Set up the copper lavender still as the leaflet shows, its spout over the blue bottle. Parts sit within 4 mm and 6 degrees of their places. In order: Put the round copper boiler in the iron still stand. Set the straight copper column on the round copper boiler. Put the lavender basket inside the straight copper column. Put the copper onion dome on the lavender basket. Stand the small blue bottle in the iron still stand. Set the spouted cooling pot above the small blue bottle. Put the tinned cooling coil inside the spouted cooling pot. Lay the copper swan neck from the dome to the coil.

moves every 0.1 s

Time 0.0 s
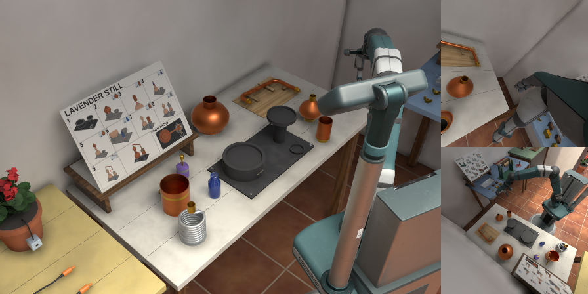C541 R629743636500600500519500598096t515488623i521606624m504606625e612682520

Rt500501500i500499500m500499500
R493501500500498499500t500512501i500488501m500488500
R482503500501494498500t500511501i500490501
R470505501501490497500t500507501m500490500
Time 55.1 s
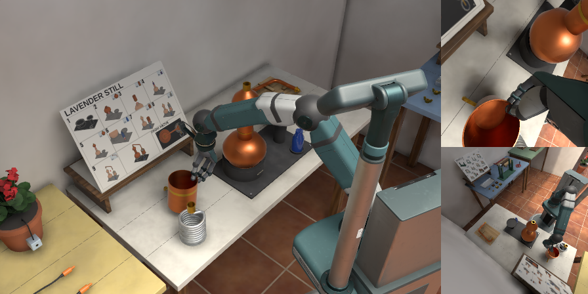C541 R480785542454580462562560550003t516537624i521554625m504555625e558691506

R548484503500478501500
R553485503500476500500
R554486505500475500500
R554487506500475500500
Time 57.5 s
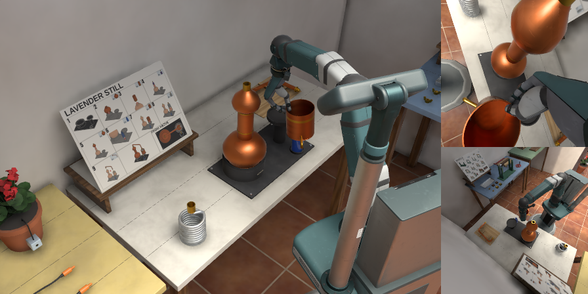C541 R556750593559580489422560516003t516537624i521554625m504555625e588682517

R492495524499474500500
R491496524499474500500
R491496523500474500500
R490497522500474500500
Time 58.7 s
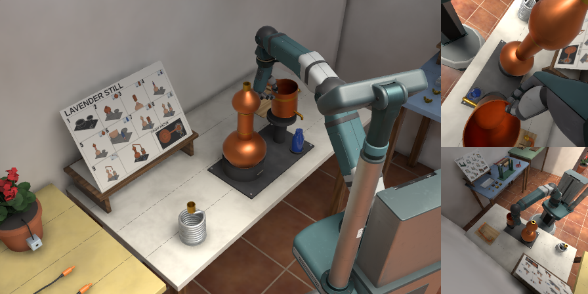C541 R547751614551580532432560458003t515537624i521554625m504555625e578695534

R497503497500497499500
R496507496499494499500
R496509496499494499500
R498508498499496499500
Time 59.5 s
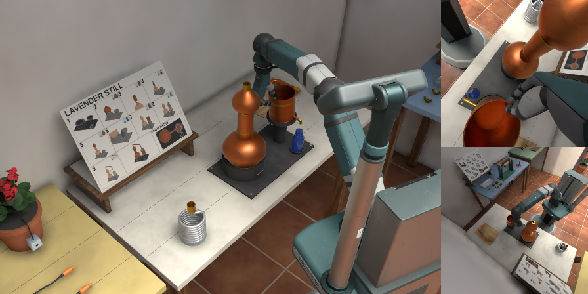C541 R546757613549580534436560451003t515537624i521554625m504555625e578696533

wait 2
R500501500t500509497i500494498m500496498
Rt500503499i500498499m500499499
Rt500499500i500501500m500501500
Rt500497500i500504500m500504500
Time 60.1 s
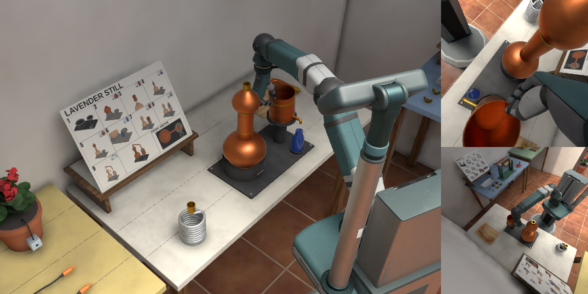C541 R546757613549580534436560451005t515535624i521554625m504555625e578696534

R499500499500500500500t500496500i500506500m500506501
R500498499t500484499i500519500m500517500
R502489497501501500500t500479499i500520501m500515500
R505479494501502501500t500480498m500515500
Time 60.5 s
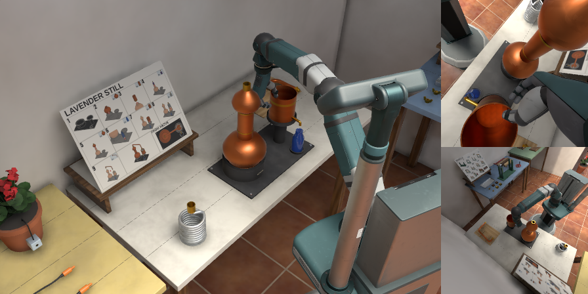C541 R546756613549580534436560452035t515520624i521571625m504570625e578695533

R512473485503504502500t500493500
R518474476505506503500t500502501
R522477464507508504500
R522483456508510505500
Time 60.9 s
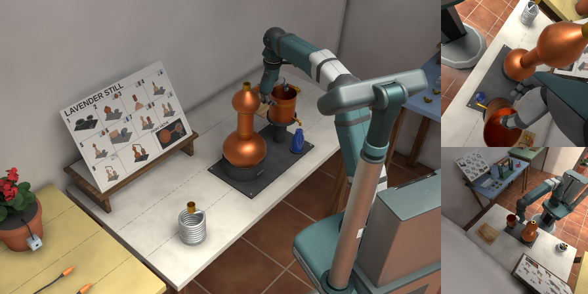C541 R553745603549579536430560462048t515514625i521577626m504578625e586684519

R515489449508509506500
R506495446508507507500
R494500445508503507500
R485503446507500508500
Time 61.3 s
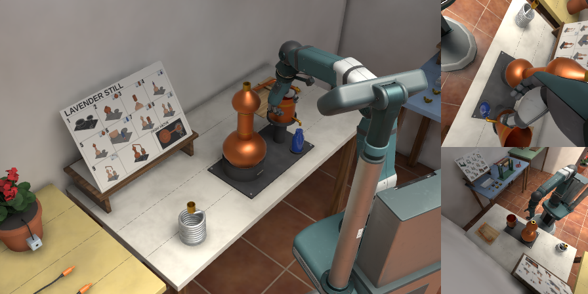C541 R556743582545579542421557477047t515516625i521577626m504578625e598674493

R477506448506498508500
R472507451505496508500
R467508452505495508500
R465509453504494509500
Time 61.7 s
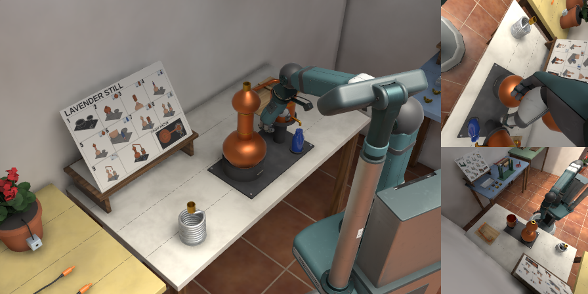C541 R545745562534579551416550478047t515516625i521577626m504578625e607673479

R463509454503493509500
R461509455502492509500
R459509456502491509500
R459509456501491510500
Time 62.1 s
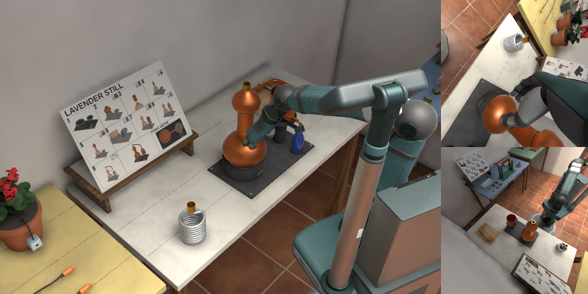C541 R530749545517580558413540470047t515516625i521577626m504578625e613673475

R459510456500492510500
R459510457499492510500
R459510457499492510500
R459509458498493510500
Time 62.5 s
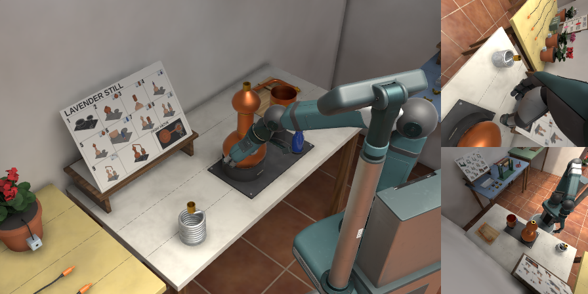C541 R513753529500581559412528461047t515516625i521577626m504578625e614673478

R459509458497493509500
R458510458497493509500
R458511459497494510500
R459511459496495510500
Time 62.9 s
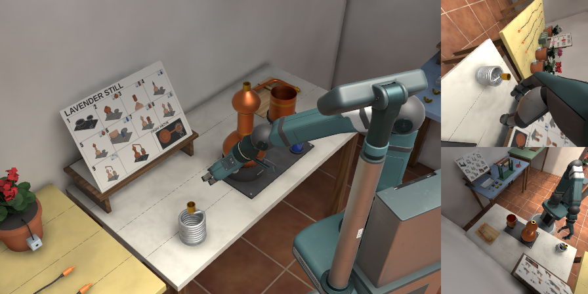C541 R496757513484582556413515453047t515516625i521577626m504578625e606673481

R460512461496495509500
R462515464496496508500
R469517474496498507500
R478516483497499505500
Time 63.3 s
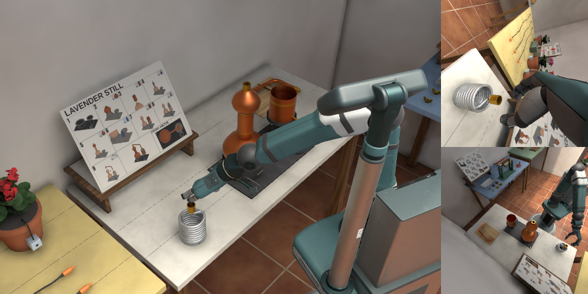C541 R481763500472582550415502448047t515516625i521577626m504578625e594673483

R488510491
R495504495
hold
hold
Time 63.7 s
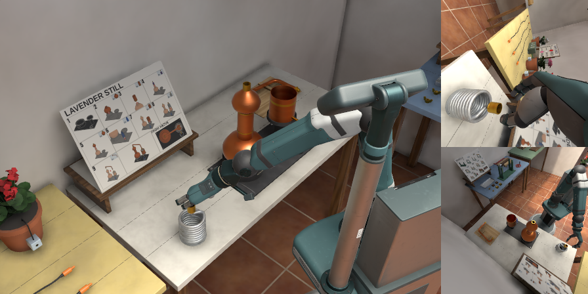C541 R477766498470582549415500448047t515516625i521577626m504578625e591674483

hold
R500500500
R499505502t500504500i500498500m500499500
R498513504t500512498i500492499m500496499
R497519506500501500500t500505499i500496499m500498499
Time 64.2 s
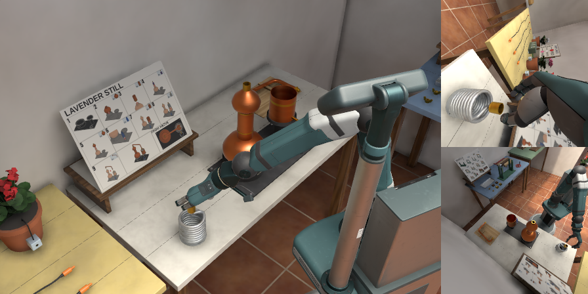C541 R477768499470582549415500448041t515520624i521574625m504576625e589674483

R496521507t501512498i500492499m500495499
R496520506500501500500t500496501i500503501m500499501
R497518506500501500500i500503501
R498513504t499493501
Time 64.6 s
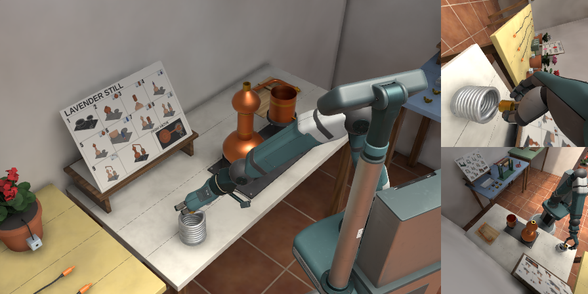C541 R475777501471582550414500449036t516522624i521573626m504574625e582676484

R500506502
Rt500499500
hold
R500500500
Rt500506500i500494500m500494500
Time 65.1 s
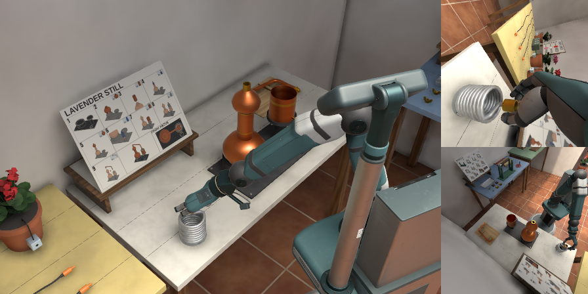C541 R475778502471582550414500450040t515519625i521574626m504574626e581676485

hold
Ri500494500m500494500
Rt500505500i500494500m500494500
Rt500502500i500494500m500494500
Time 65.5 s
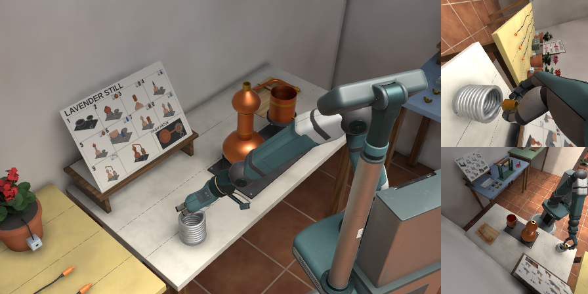C541 R475778502471582550414500450027t515525625i521566626m504567626e581676485

Rt500499500i500494500m500494500
Ri500498500m500494500
Ri500499499m500497499
Rt501511498i500493498
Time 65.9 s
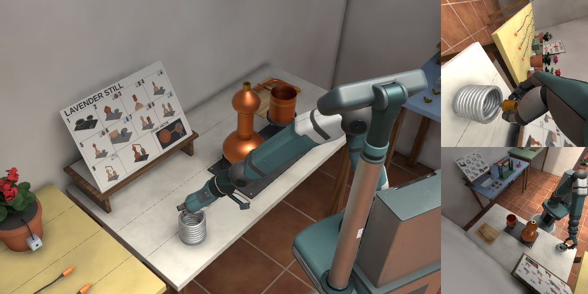C541 R475778502471582550414500449024t515524625i521563626m504561626e581676485

Rt501519495i500489496m500497497
R500500500t502524493i499485495m500494497
Rm500493497
hold
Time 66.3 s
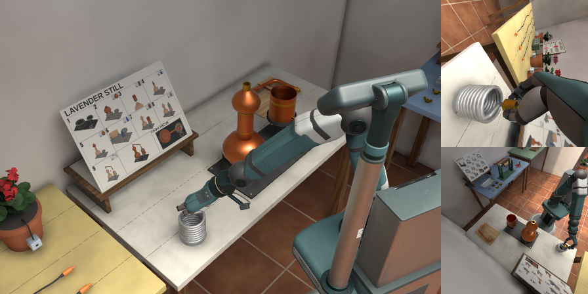C541 R475778502471582550414500449020t515527624i521562625m504561625e581676485

hold
R501493502500501500500
R503483505
R505471510500503501500
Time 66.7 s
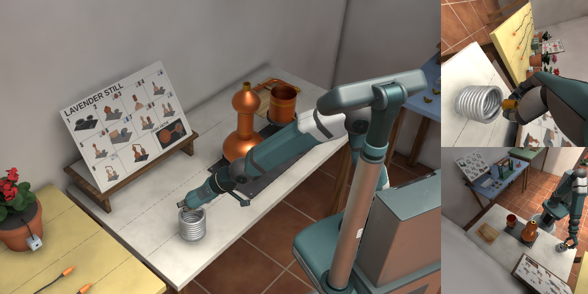C541 R476774503472582550413500450020t516527624i521562626m504561625e583675485

R508461515500504501500
R511455520500505500500
R514452524500506500500
R515451526500506500500
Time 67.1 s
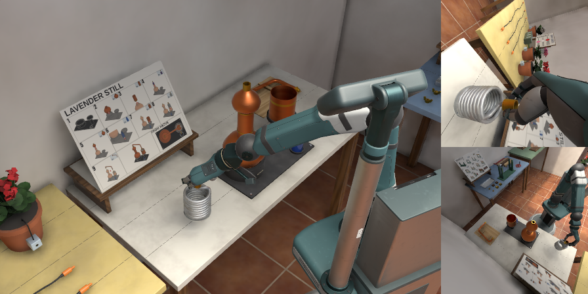C541 R481756511475582551410499457020t516527624i521562626m504561625e595673483

R516450527500506500500
R517451528500507499500
R517452529500507499500
R518452529501507500500
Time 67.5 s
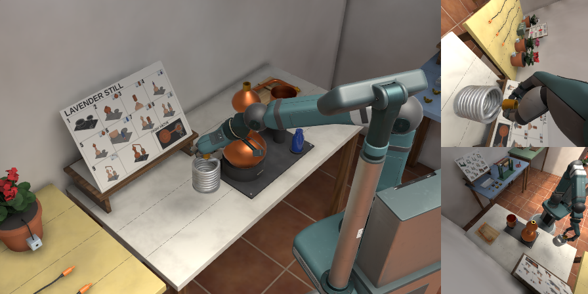C541 R488735522481582554406500466020t516527624i521562626m504561625e606673481

R520452529501507500500
R521453529500508500500
R522454529500508500500t500521494
R524454529500508500500
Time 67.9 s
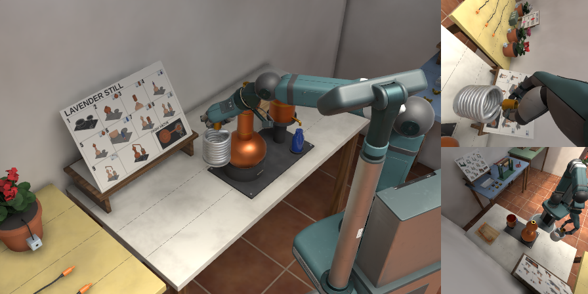C541 R497716533486582555403500477020t515527624i521562626m504561625e612673478

R526455529500509500500
R527457530500509500500
R529459531501510500500
R532461532501510500500
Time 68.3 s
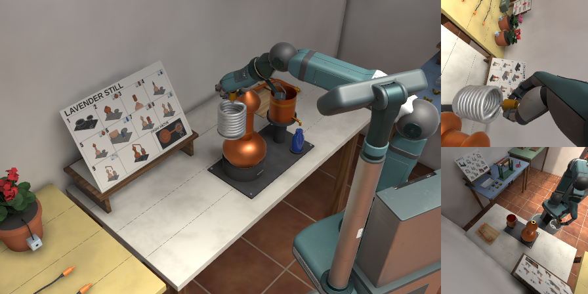C541 R509698544494582557401499490020t515527624i521562626m504561625e614673476

R535464533501511499500
R537470535500512499500
R540475537500514500500
R542482539501514500500
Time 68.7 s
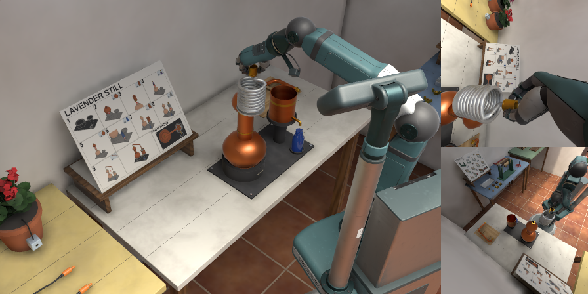C541 R524687557504582557400499508020t515527624i521562626m504561625e614673474

R543488541501515500500
R541497543500515499500
R539505546500515499500
R535512549501514499500
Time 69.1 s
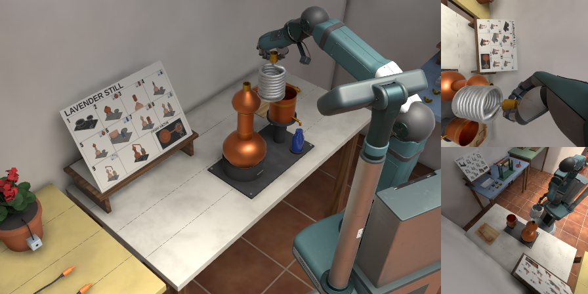C541 R541686574516583554404500529020t515527624i521562626m504561625e611673474

R531516550501513500500
R527521551501512500500
R523524551501510499500
R520527551501509499500
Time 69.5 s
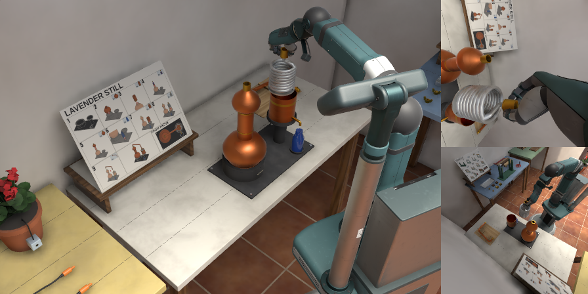C541 R551695594525582551410500543020t515527624i521562626m504561625e605673480

R517528551501508500500
R514529550501507500500
R511530548501506500500
R509529542501505500500
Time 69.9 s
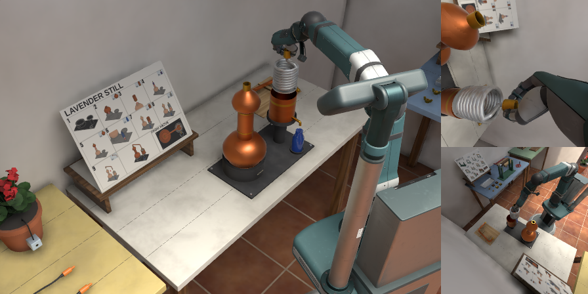C541 R556708614529582549415500552020t515527624i521562626m504561625e600673492

R507526531
R504517518500502499500
R502508508
R501502502501500500500
